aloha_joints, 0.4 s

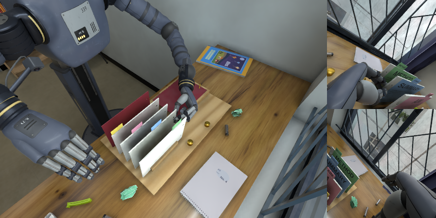R joints 83 94 -68 128 -105 61 -145, 460 -370 264, 18 1 -98, 98 8 18, 96, tips 15 -12 123, 21 106 124, 4 106 125, -13 107 122, -28 104 102. L joints 45 28 -64 87 106 -18 30, 553 -76 106, -23 -95 -20, -97 22 8, 0, tips 15 -40 124, 24 -52 125, 6 -53 125, -9 -40 59, -21 -40 54. Torso joints 707. Camera 714 -415 630, -33 53 -78, 87 50 -3
[0.783, 0.492, -1.125, 1.523, 1.846, -0.322, 0.529, 0.00, 0.015, -0.040, 0.124, 0.024, -0.052, 0.125, 0.006, -0.053, 0.125, -0.009, -0.040, 0.059, -0.021, -0.040, 0.054, 1.449, 1.647, -1.192, 2.242, -1.840, 1.059, -2.539, 1.00, 0.015, -0.012, 0.123, 0.021, 0.106, 0.124, 0.004, 0.106, 0.125, -0.013, 0.107, 0.122, -0.028, 0.104, 0.102, 0.707]

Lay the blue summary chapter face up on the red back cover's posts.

[0.767, 0.572, -0.983, 1.563, 1.963, -0.443, 0.494, 0.00, 0.021, -0.079, 0.099, 0.018, -0.032, 0.114, 0.004, -0.033, 0.112, -0.010, -0.042, 0.056, -0.021, -0.042, 0.051, 1.449, 1.646, -1.192, 2.243, -1.841, 1.060, -2.538, 1.00, 0.015, -0.012, 0.123, 0.021, 0.106, 0.124, 0.004, 0.106, 0.125, -0.013, 0.107, 0.122, -0.028, 0.104, 0.102, 0.707]
